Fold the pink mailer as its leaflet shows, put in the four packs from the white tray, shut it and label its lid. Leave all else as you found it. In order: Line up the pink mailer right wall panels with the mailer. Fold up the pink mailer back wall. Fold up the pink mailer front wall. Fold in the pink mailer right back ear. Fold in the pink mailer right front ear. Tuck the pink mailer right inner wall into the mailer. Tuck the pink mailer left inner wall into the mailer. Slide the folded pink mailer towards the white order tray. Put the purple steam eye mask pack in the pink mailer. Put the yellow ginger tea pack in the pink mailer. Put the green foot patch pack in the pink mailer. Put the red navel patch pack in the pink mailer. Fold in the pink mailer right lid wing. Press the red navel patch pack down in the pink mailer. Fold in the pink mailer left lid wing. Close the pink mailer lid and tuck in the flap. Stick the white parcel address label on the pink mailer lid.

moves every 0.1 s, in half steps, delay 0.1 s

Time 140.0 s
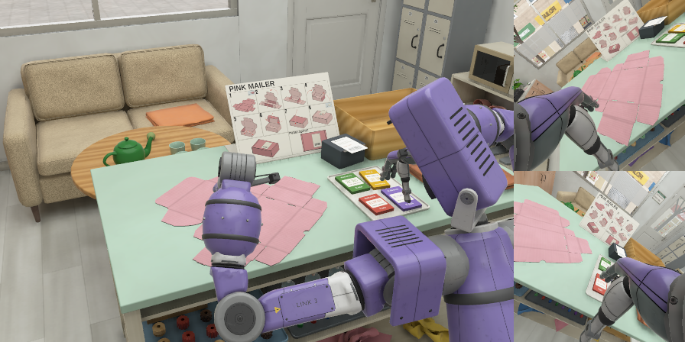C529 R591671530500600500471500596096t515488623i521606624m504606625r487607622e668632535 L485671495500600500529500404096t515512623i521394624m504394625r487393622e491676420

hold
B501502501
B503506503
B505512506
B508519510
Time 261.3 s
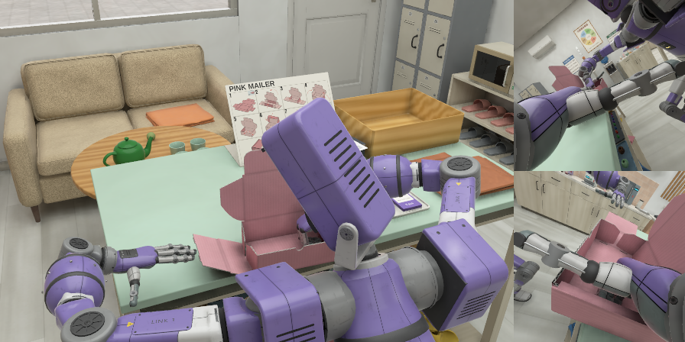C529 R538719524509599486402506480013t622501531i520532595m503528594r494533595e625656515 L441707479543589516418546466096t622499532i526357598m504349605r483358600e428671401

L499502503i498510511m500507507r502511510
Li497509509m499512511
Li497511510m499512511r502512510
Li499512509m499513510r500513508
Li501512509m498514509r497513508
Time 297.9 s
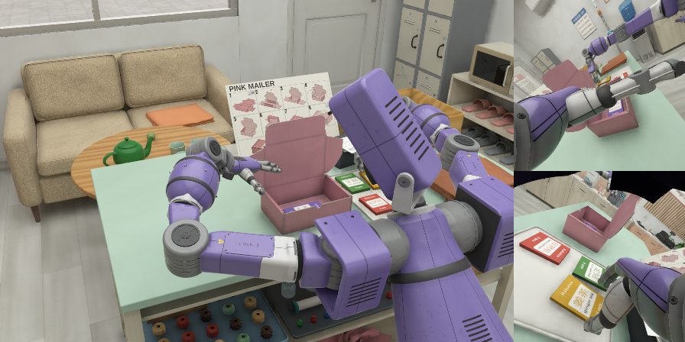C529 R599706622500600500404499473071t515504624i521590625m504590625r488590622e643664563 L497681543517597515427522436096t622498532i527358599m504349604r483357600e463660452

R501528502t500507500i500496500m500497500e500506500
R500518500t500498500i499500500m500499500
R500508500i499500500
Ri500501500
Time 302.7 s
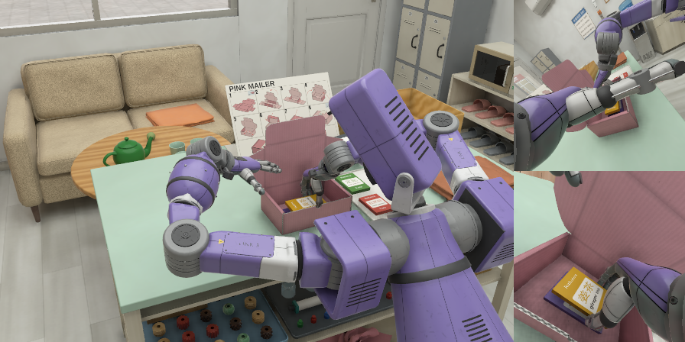C529 R541707571500600500459500591057t515510625i521582625m504581625r488581621e625645561 L497681543517597515427522436096t622498532i527358599m504349604r483357600e463660452

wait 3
Rt500508500i500496500m500498500r500499500
R500502500t500499500i500499500m500499500r500499500
Ri500501500m500501500r500501500
Rt500499500i500502500m500502500r500502500
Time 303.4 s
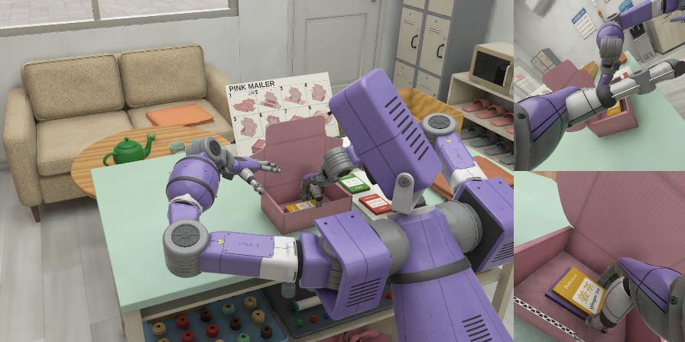C529 R541710571500600500459500591059t515508625i521582625m504582625r488581621e625647562 L496681543517597515427522436096t622498532i527358599m504349604r483357600e463660452

Rt500499500i500503500m500503500r500503500
Rt500498500i500503500m500503500r500504500
Rt500493500i500508500m500509500r500510500
Rt500492500i500509500m500510500r500511500
Ri500507500
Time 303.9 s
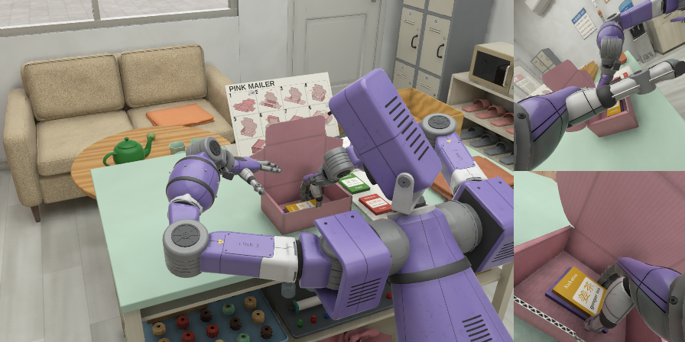C529 R541710571500600500459500591071t515503625i521589626m504589625r488590622e625647562 L496681543517597515427522436096t622498532i527358599m504349604r483357600e463660452

hold
hold
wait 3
R502484499
R501456497
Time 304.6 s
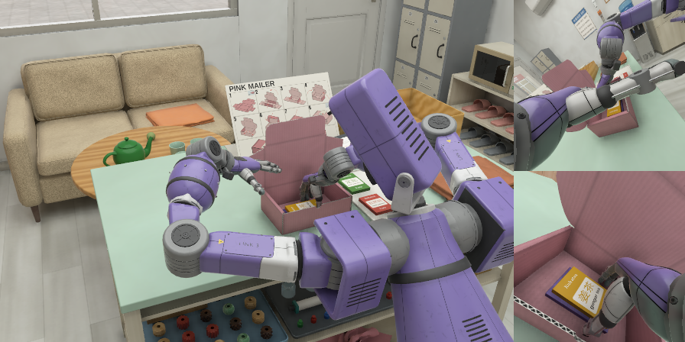C529 R541710571500600500459500591080t515499625i521594626m504594625r488595622e625647562 L497681543517597515427522436096t622498532i527358599m504349604r483357600e463660452

R503428496
R503412496e513454487
R519418502500490500500e533456486
R543436510500474500500
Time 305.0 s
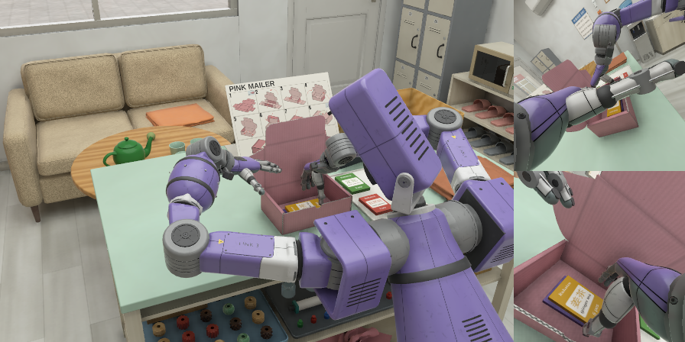C529 R542697570500600500459500591080t515499625i521594626m504594625r488595621e627641560 L497681543517597515427522436096t622498532i527358599m504349604r483357600e463660452

R572458522500458500500
R594480531500444500500
R607490536500434500500
R613492537500432500500
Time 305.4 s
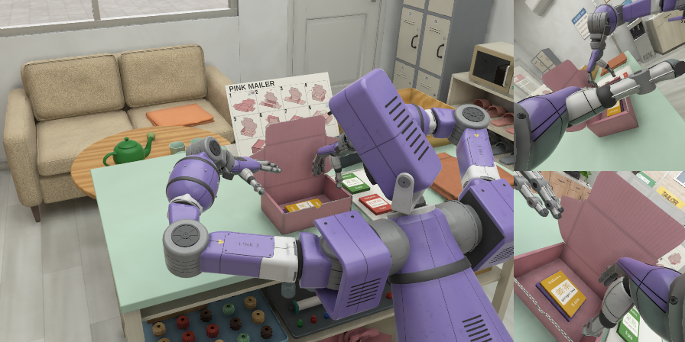C529 R555687574500600500436500577080t515499625i521594626m504594625r488595621e647641558 L496681543517597515427523436096t622498532i527358599m504349604r483357600e463660452

R606496541499430498500e600544468
R590500549499430498500e564540477
R565510563499430498500e522536495
R537522578500428500500e474528520
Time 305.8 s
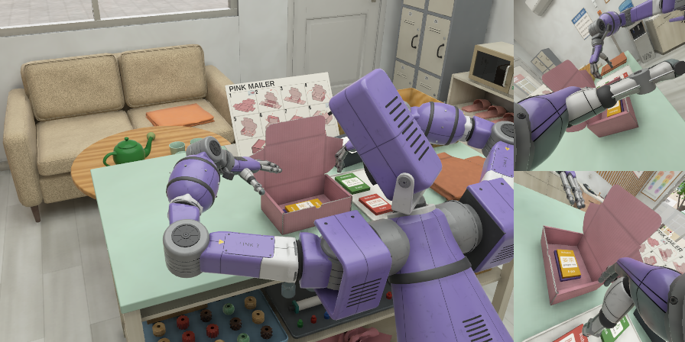C529 R576686583500600500407500536080t515499625i521594626m504594625r488595621e669651552 L497681543517597515427523436096t622498532i527358599m504349604r483357600e463660452

R514530589500426500500
R499532588500430500500
R495532579502438499500
R494524564502452499500
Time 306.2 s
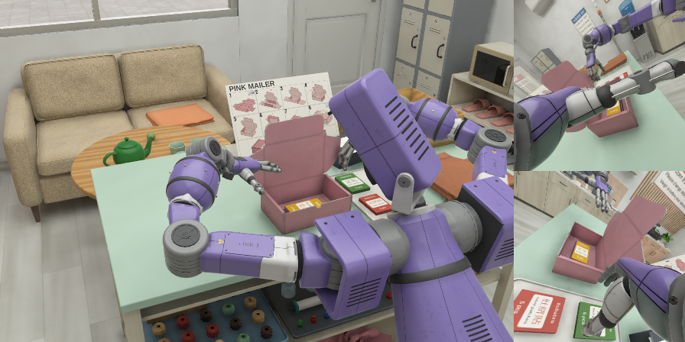C529 R581691600500600499401499486080t515499625i521594626m504594625r488595621e658657559 L496681543517597515427522436096t622498532i527358599m504349604r483357600e463660452

R496516545502466499500
R498510523502482499500
hold
hold
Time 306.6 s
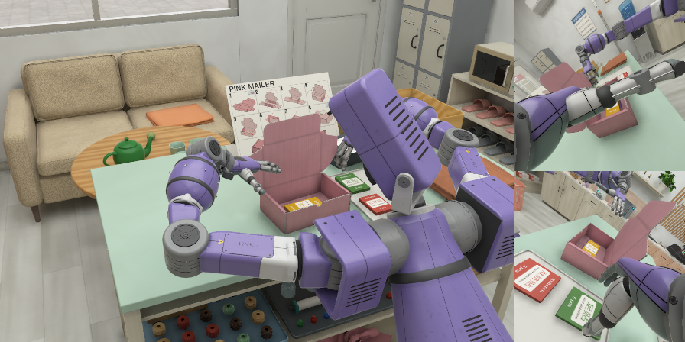C529 R580695609499600499408499460080t515499625i521594626m504594625r488595621e641659563 L496681543517597515427522436096t622498532i527358599m504349604r483357600e463660452

hold
R500520500
R500540500
R500558500
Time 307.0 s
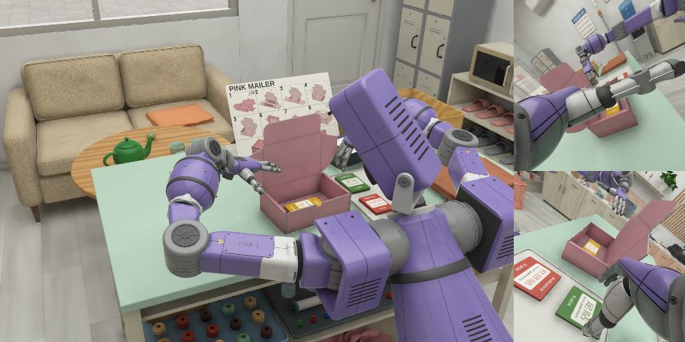C529 R580697609499600500408499460080t515499625i521594626m504594625r488595621e641660563 L496681543517597515427522436096t622498532i527358599m504349604r483357600e463660452

R498564501e508524498
R497558499
R500540500
R500526500
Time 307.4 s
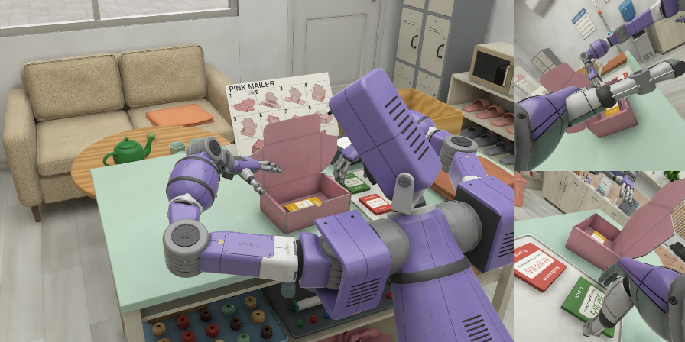C529 R580709609500600500408500460080t515499625i521594626m504594625r488595621e642665563 L497681543517597515427522436096t622498532i527358599m504349604r483357600e463660452

R500518500
hold
hold
R500504500t500502500i500498500m500497500r500497500
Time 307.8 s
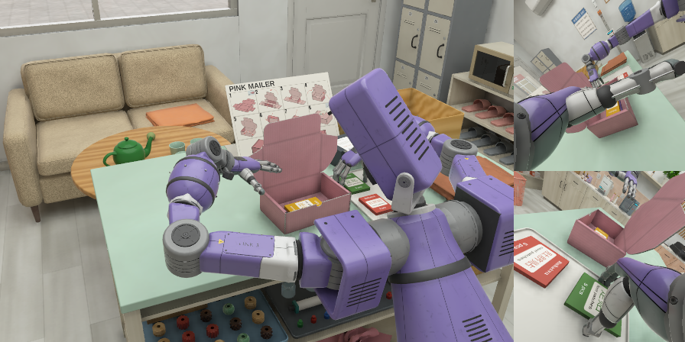C529 R580713609499600500408499460080t515498625i521594626m504594625r488595621e643667563 L497681543517597515427522436096t622498532i527358599m504349604r483357600e463660452

Rt500508500i500492500m500495500r500491500
Rt500511500i500490500r500490500
Ri500496500m500495501r500495500
Rt500499500i500501500m500495500
Rt500499500
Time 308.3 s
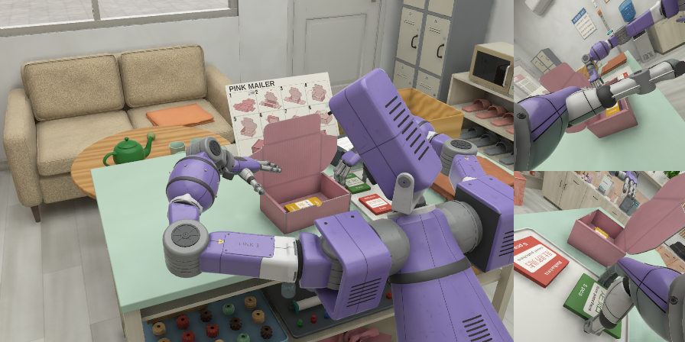C529 R580713609499600500408499460070t515503624i521587626m504590625r488587621e643667563 L497681543517597515427522436096t622498532i527358598m504349604r483357600e463660452

Rm500495500
Rt500505500i500498500m500501500
Rt500512500i500495500m500499500r500499500
Rt501517500i500492500m500498500r500498500
Rm500496500
Rt501517500i500491500m500495500r500497500
hold
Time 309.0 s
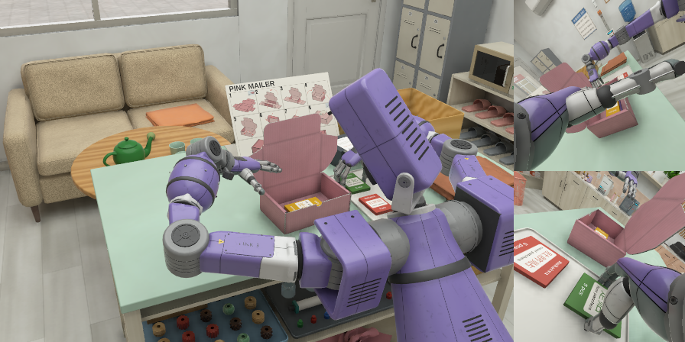C529 R580713609499600500408499460068t515505624i521587625m504588625r488587621e643667563 L497681543517597515427522436096t622498532i527357598m504349604r483357600e463660452

Rt500516500m500495500
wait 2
R500500500
R502472499
R504438491500504500500
R514422466500518500500
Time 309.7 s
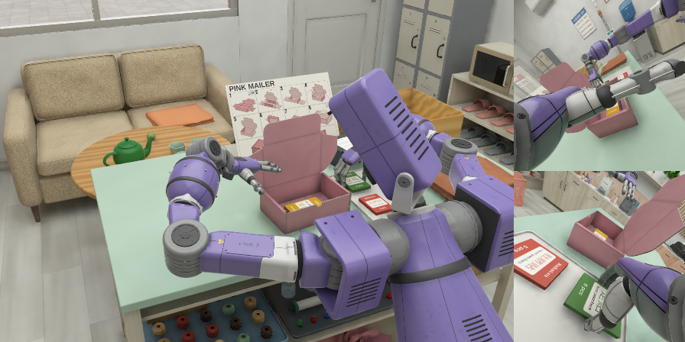C529 R580709609500600500408499460067t515505625i521587626m504587625r488587622e643666563 L496681543517597515427522436096t622498532i527357598m504349604r483357600e463660452

R525430438500532500500e604466470
R514434421500546500500
R490434413498560501500
R456442417498570501500
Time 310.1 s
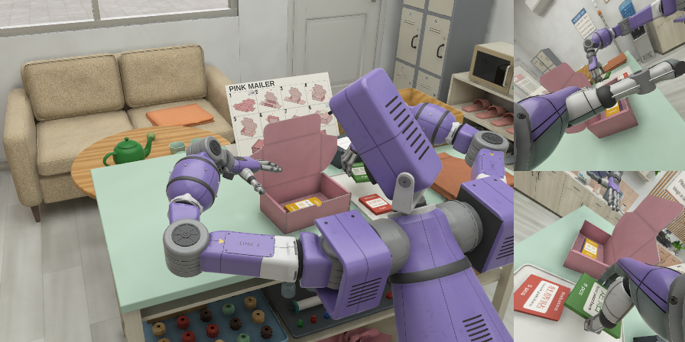C529 R583694596500600501401500486067t515505625i521587626m504587625r488587622e660659558 L497681543517597515427522436096t622498532i527357598m504349604r483357600e463660452

R431452425498576501500e512450485
R411468435498576501500e471440501
R398486444498574501500
R390500450499574503500
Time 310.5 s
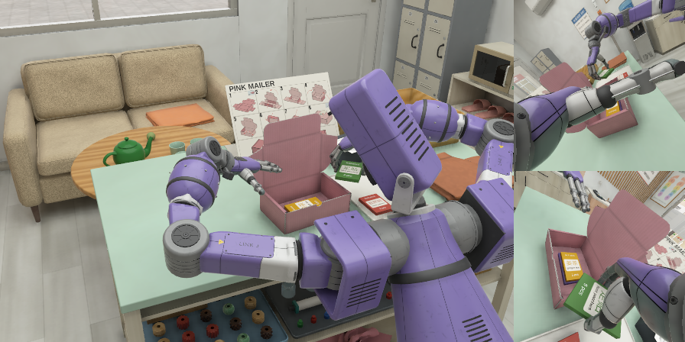C529 R568686581501600500408501539067t515505625i521587626m504587625r488587622e663649555 L497681543517597515427522436096t622498532i527357598m504349604r483357600e463660452

R387508454499572503500
R391514456499568503500e362450511
R398524462500564500500e358462502
R423546476500546500500e386492501
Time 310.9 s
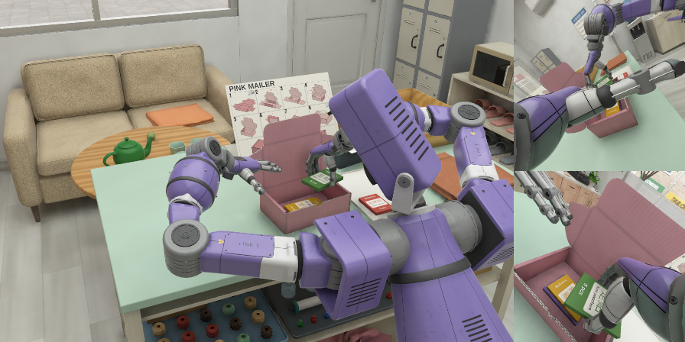C529 R545688572500600500438500578067t515505625i521587626m504587625r488587622e640638558 L496681543517597515427522436096t622498532i527357598m504349604r483357600e463660452

R452570488501526502500e427520506
R478576500501512502500e460532509 Li500499499
R489568501e480532510
R496550500e490524507
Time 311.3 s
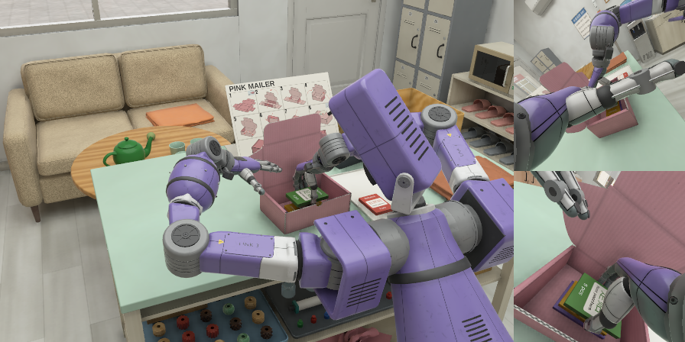C529 R536701570500600500453500588067t515505625i521587626m504587625r488587622e622639559 L497681543517597515427522436096t622498532i527357597m504349604r483357600e463660452

R500532500
R500514500 Li500501500
hold
Rt499516500 Li500502502
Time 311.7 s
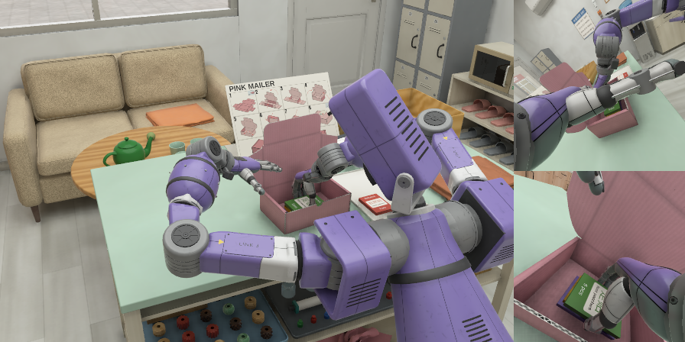C529 R535707570500600500453499588067t515505625i521587625m504587625r488587622e621643560 L497681543517597515427522436096t622498532i527357598m504349604r483357600e463660452

hold
Rt499514500i500493500
Rt500506500i500497500m500498500r500499500
Rt500499500i500501500m500501500r500501500
Rt500499500i500501500
Rt500499500i500502500m500502500r500502500
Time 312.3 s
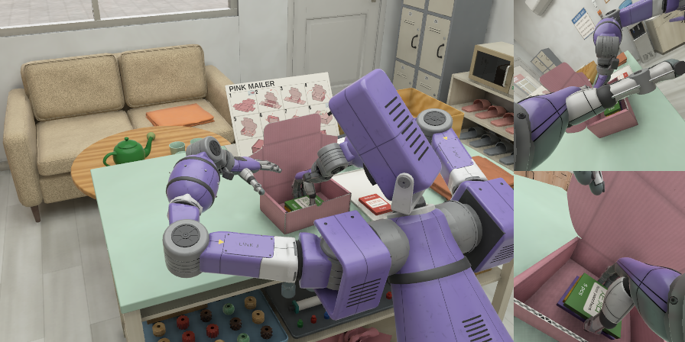C529 R535707570500600500453500588070t515503625i521588625m504588625r487588622e621643560 L496681543517597515427522436096t622498532i527358599m504349604r483357600e463660452

Rt500498500i500502500m500503500r500503500
Rt500496500i500505500m500505500r500505500
Rt500495500i500506500m500506500r500507500
Rt500497500r500505500
hold
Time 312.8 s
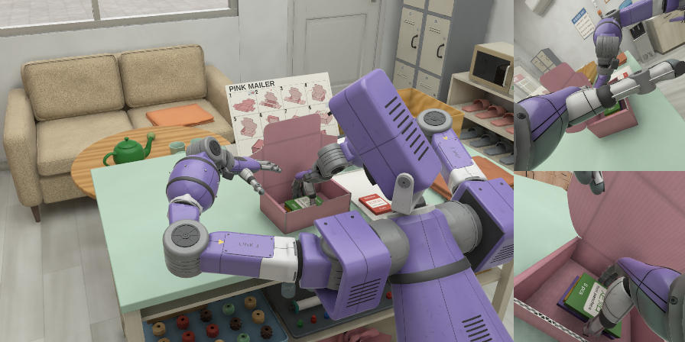C529 R535707570500600500453500588081t515498625i521594626m504594625r487595622e621643560 L496681543517597515427522436096t622498532i527358599m504349604r483357600e463660452

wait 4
R500498500
R502470499
R503432496
R513412498500494500500e525458487
